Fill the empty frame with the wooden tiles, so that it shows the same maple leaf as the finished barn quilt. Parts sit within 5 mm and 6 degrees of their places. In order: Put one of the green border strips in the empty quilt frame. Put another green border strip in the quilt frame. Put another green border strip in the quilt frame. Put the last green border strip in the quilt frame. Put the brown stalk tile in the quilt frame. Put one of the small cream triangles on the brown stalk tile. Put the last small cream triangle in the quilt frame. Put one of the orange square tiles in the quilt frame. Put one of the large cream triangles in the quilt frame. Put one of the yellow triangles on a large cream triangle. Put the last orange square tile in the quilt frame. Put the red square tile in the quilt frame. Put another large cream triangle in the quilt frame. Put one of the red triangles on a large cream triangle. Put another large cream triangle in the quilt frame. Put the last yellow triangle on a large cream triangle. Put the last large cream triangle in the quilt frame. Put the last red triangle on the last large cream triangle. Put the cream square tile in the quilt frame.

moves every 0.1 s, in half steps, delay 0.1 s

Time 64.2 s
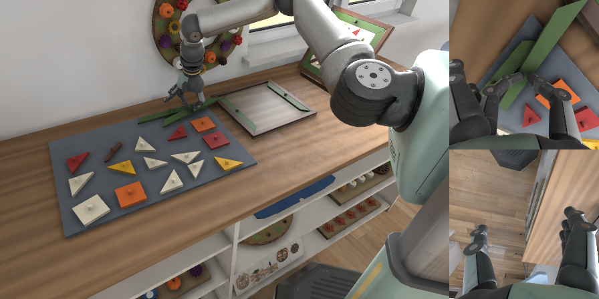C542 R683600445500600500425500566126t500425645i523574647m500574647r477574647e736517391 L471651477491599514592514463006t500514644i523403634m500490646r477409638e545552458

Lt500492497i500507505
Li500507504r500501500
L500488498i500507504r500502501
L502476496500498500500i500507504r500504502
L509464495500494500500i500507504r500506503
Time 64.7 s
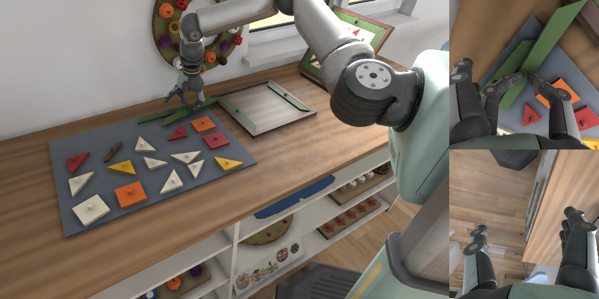C542 R683600445500600500425500566126t500425645i523574647m500574647r477574647e736517391 L470650477491599514592514463002t500512644i523413640m500493645r477412640e545552458

L517458494500488500500t500496499i500507503m500506497
L538464489498470500500t500495499m500507497r500505502
L561476481496452498500t500503502i500479486m500496503r500481487
L575488479496440498500t500500502m500500503e576470502
L581496478497434496500t500498501m500501502
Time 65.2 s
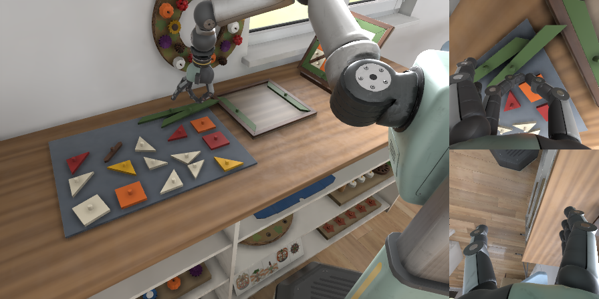C542 R683600445500600500425500567126t500425645i523574647m500574647r477574647e736517391 L480642474488599510599513490000t500510644i523410639m500494645r477409638e555545458

L581498480497432496500
L558498487498450498500t500495500
L525498493498478498500t500498499m500505498
Lt500497498i500502502m500507497r500502502
Lt500497498i500504503r500504503
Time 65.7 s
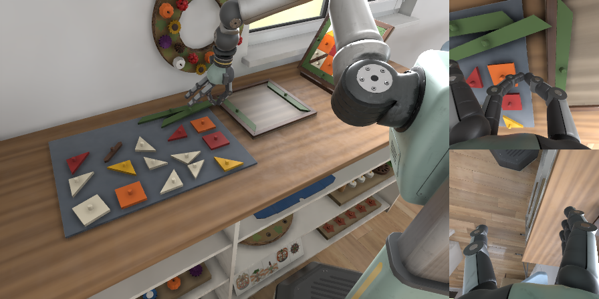C542 R683601445500600500425500566126t500425645i523574647m500574647r477574647e735517391 L495642471487599503595511531000t500509645i523398629m500495647r477398630e571540458

Li500504504r500504504
L496498498502502500500t500500499i500502502m500502498r500502502
L486498498502508502500t500506500i500498498m500493499r500498498
L464498501504518502500t500511500i500496497m500486500r500496497
L441500507508528503500m500486500
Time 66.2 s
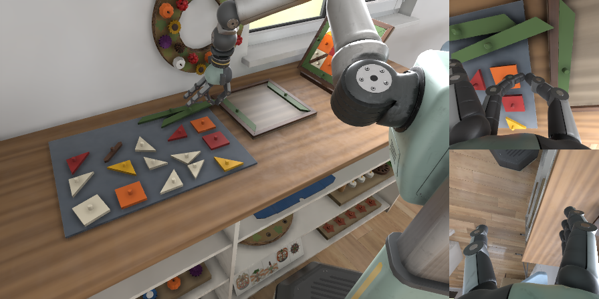C542 R683600444500600500425500566126t500425645i523574647m500574647r477574647e735517391 L492642471487599505596511526001t500512644i523401632m500493646r477401632e569540458

L427504507509534505500
L423506506509536505500i500496496r500496496
L437508506508530503500t500502500i500497497r500497497
L453510504508522503500e446512493
L474508501506514503500i500498498r500496497
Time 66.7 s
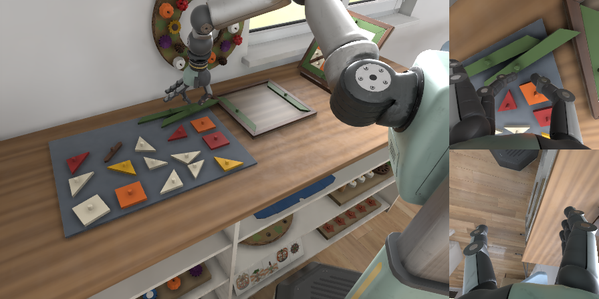C542 R683600445500600500425500566126t500425645i523574647m500574647r477574647e736517391 L474644474487598515599513499022t500520645i523400631m500481646r477400631e552545458

L490506499
Lr500497497
L500500498500500500500i500496496r500500499
L500498498i500496496
hold
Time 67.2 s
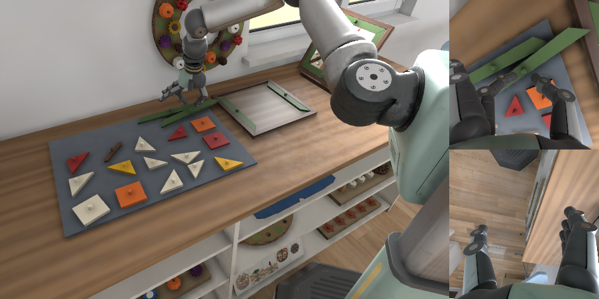C542 R683601445500600500425500567126t500425645i523574647m500574647r477574647e736517391 L471646474487598517599514495022t500521645i523400632m500481646r477398629e548546457

hold
Lr500500501
Lr500499500
hold
L502498498
L500504500499502496500
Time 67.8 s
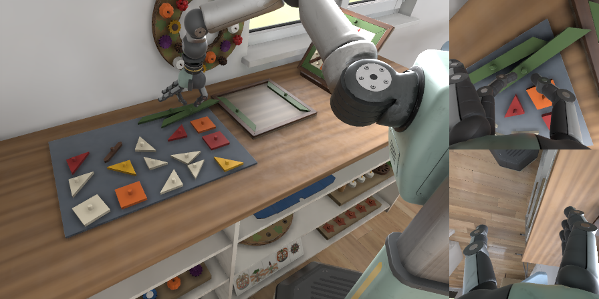C542 R683600445500600500425500566126t500425645i523574647m500574647r477574647e736517391 L471646474487598517599514495022t500521645i523400632m500481646r477397629e548546457

L500512502495502491500
L498520502495500491500
L498520502497500496500
L498514500
L500508500
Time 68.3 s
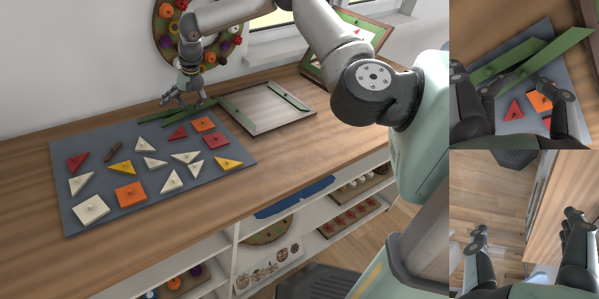C542 R683600445500600500425500566126t500425645i523574647m500574647r477574647e736517391 L470650475493599514599508494022t500521645i523400632m500481646r477399630e543549456

L502504498
L502502498
L500500498
hold
hold
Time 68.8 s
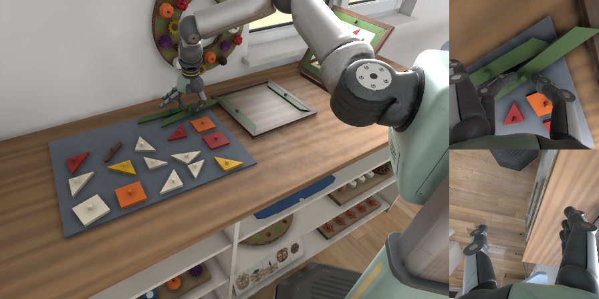C542 R683600444500600500425500566126t500425645i523574647m500574647r477574647e736517391 L470652475493599514599508493022t500521645i523400632m500481646r477399630e542550457

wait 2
L500498498t500497500i500497497m500502500
Lt500495500m500504500
L500498498
Lt500495500i500497497m500504500
Lt500495500m500504500
Lm500504500
Lt500495500m500504500
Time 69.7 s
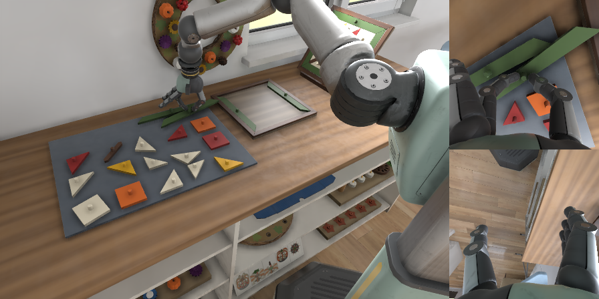C542 R683600445500600500425500566126t500425645i523574647m500574647r477574647e736517391 L470652475493599514599508493013t500516645i523401632m500485646r477399630e542550456

Lt500495500m500502500
Lt500498499i500497497m500504498r500499499
Lt500496497i500499499m500509496r500501501
L500500498500500500500t500493496i500502502m500514494r500505504
Li500505504m500512495r500508506
Li500506504r500508506
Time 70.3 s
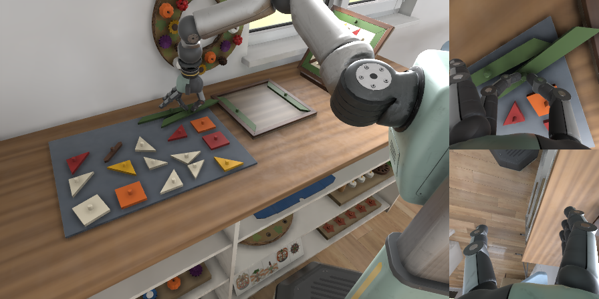C542 R683600445500600500425500566126t500425645i523574647m500574647r477574647e736517391 L470652475493599514599508493008t500513644i523403634m500488646r477400632e542550456

Li500506504r500506505
L500496498i500505503r500507504
L500488498i500507504r500507504
L502476498
L506464499500496500500i500507504r500507504
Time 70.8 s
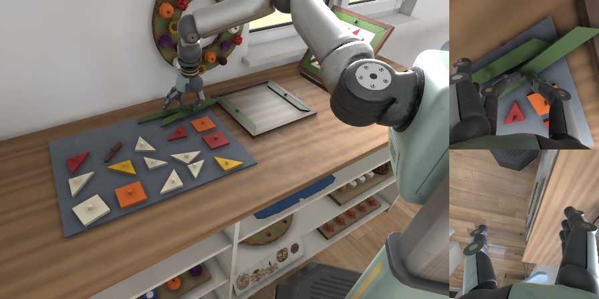C542 R683600445500600500425500566126t500425645i523574647m500574647r477574647e736517391 L470651475493599513599508493007t500513644i523412640m500488646r477413640e542550456

L512456502500488500500i500506503r500507504
L524464505498472498500
L537476511498456498500i500504502r500504502e538472499
L546488516496446498500i500504502r500503501e546476502
L552494517496438498500e548478502
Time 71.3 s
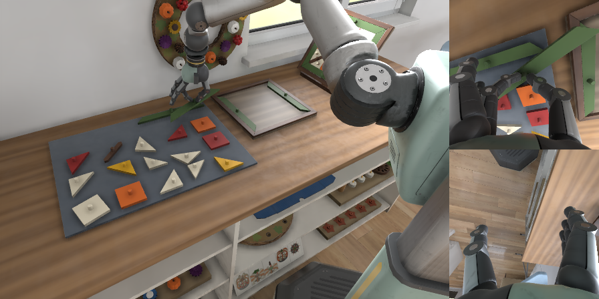C542 R683601444500600500425500567126t500425645i523574647m500574647r477574647e736517391 L476643477491599511598507518007t500513644i523419644m500488646r477420644e548543456

L552498519496436498500
L550498518499436496500
L550496520499434496500
L548496520499436496500
L550496522499436496500
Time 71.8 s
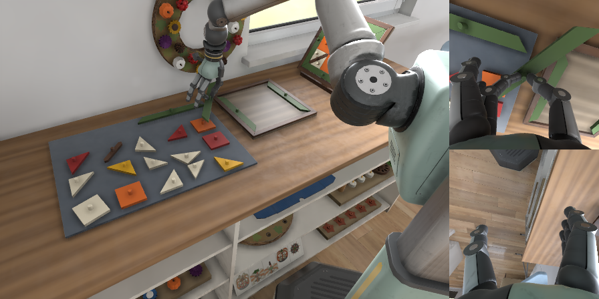C542 R683600445500600500425500566126t500425645i523574647m500574647r477574647e735517391 L488643482490599503574505567007t500513644i523422645m500488646r477422645e559538456

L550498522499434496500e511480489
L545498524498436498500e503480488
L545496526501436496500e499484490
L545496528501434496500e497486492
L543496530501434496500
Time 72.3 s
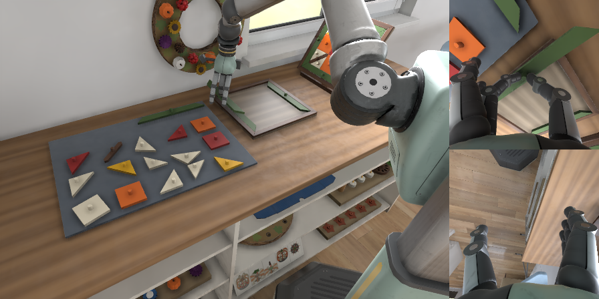C542 R683600445500600500425500566126t500425645i523574647m500574647r477574647e735517391 L501643490493600497517504598007t500513644i523422645m500488646r477422645e562533453

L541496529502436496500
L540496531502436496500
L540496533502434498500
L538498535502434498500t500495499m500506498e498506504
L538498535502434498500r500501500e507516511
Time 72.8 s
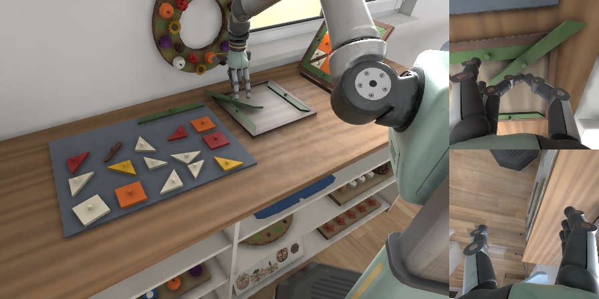C542 R683600445500600500425500566126t500425645i523574647m500574647r477574647e735517391 L511643498497600496464502593000t500509643i523422645m500495643r477422645e559529451

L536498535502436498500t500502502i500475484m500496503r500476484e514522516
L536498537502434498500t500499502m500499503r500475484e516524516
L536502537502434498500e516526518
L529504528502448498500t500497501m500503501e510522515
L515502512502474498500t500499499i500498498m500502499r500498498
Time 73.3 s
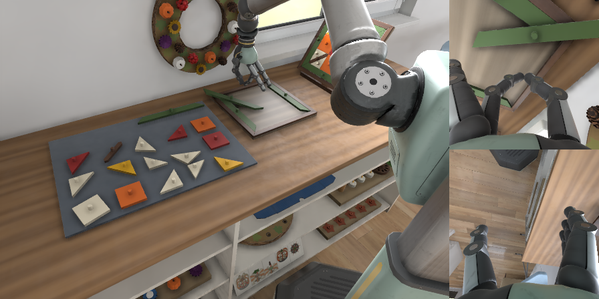C542 R683600445500600500425500566126t500425645i523574647m500574647r477574647e735517391 L521643510500600498414501551000t500509645i523399630m500493647r477398630e563534454

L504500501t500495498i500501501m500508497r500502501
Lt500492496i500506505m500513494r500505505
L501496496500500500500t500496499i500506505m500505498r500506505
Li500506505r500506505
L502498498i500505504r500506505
